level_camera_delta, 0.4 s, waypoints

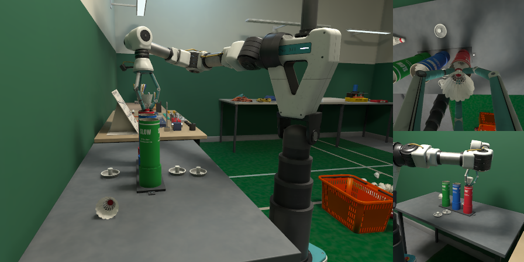R -214 118 1080, 8 99 -10, 37 7 93, 23, tips 0 -18 199, 15 9 199, -16 10 199. Base. Camera 374, 0 20 98, 100 -2 0

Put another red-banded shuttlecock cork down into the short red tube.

R499503502511500509508t500495500i505502501m495503500 B500501500
